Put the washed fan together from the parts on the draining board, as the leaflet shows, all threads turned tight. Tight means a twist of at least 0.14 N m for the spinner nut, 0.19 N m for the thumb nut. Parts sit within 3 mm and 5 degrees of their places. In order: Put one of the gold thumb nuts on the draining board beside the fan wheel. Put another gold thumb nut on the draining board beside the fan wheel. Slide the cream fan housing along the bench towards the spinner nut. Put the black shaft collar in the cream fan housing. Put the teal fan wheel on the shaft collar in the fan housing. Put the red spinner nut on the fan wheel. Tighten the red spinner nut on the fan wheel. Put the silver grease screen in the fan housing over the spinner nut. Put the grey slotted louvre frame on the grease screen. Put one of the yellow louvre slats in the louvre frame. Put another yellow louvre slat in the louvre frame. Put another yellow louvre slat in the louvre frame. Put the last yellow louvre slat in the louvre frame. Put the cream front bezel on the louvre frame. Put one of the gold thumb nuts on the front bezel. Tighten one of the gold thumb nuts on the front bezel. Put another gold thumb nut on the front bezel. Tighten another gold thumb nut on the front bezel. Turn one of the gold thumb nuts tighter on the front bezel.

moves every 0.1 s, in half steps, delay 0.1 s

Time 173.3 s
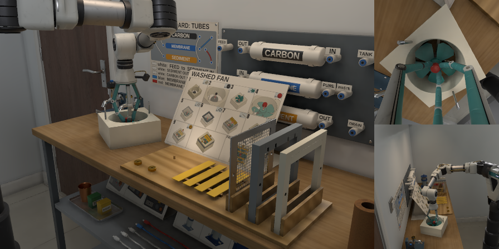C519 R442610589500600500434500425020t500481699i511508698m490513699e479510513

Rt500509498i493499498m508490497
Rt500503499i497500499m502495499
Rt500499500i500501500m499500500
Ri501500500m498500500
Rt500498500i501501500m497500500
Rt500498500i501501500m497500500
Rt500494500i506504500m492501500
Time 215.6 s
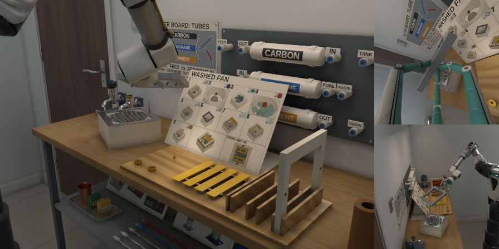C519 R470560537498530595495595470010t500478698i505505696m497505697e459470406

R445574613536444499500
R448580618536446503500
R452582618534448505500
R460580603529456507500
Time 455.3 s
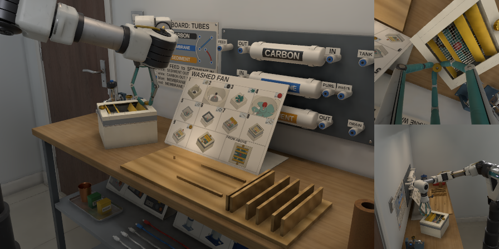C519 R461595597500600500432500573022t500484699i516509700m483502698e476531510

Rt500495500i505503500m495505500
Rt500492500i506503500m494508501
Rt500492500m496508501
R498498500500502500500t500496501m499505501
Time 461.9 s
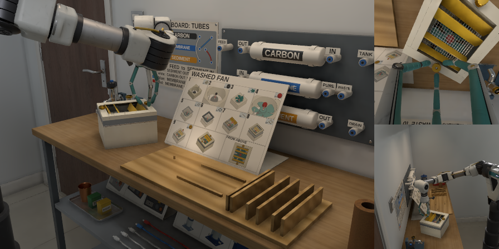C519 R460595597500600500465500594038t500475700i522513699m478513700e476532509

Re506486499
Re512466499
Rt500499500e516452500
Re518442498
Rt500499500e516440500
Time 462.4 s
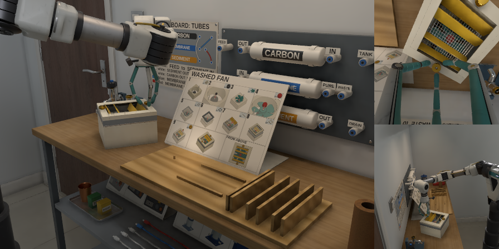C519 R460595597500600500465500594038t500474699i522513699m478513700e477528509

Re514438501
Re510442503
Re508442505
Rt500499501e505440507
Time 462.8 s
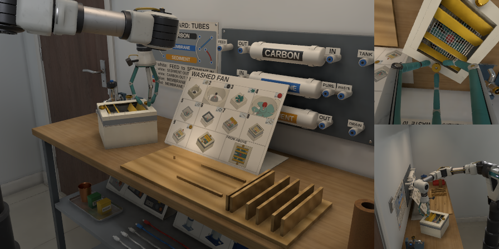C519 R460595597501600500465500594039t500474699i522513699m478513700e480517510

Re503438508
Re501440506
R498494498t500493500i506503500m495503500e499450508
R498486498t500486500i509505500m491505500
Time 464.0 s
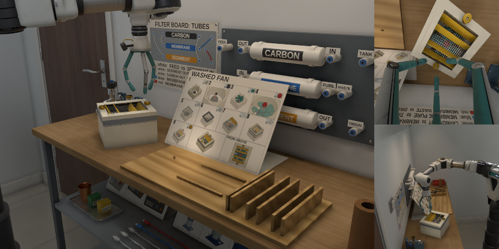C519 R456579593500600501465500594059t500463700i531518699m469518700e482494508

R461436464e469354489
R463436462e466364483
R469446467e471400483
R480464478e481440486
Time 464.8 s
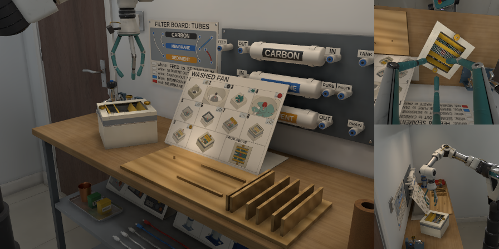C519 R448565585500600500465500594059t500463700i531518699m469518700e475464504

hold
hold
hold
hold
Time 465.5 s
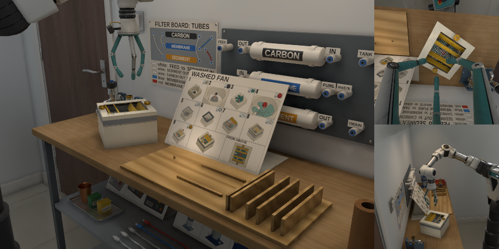C519 R448565584500600500465500594059t500463700i531518699m469518700e475464504

done
